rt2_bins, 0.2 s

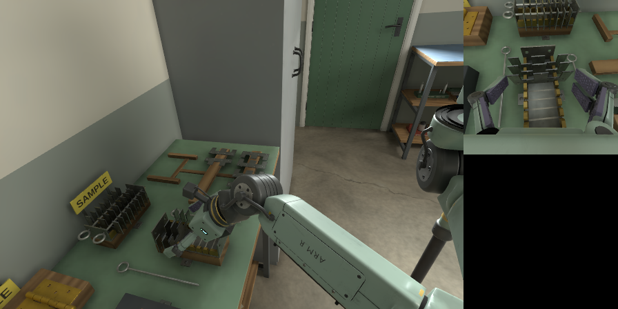R 773 159 905, 75 -8 -66, -10 -99 1, 112. Base. Camera 517 494 1356, 28 -80 -54, -96 -28 -9

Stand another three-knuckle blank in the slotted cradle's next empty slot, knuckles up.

0 128 128 135 128 128 128 17 128 128 128
